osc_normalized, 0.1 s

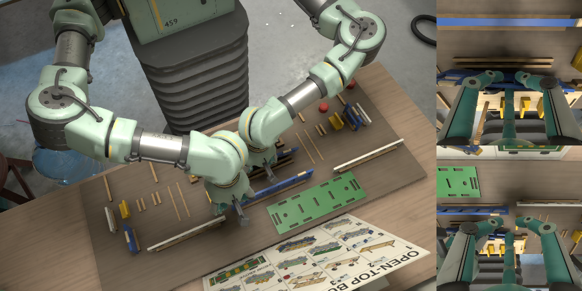R 546 -81 150, 0 0 -100, -50 -86 0, 26, tips 0 -21 146, 18 11 146, -18 11 147. L 453 29 64, -9 -1 -100, 50 -87 -4, 25, tips 0 21 147, 17 -10 147, -18 -10 147. Base. Camera 781 -131 914, -44 9 -89, 38 92 -9

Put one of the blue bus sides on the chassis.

[0.000, 0.000, 0.000, 0.000, 0.000, 0.000, 0.64, 0.000, 0.000, 0.000, 0.000, 0.000, 0.000, 0.000, 0.000, 0.000, -0.006, 0.000, 0.002, 0.000, 0.000, 0.000, 0.65, 0.000, 0.000, 0.000, 0.000, 0.000, 0.000, 0.000, 0.000, 0.000, 0.000, 0.000, 0.000]
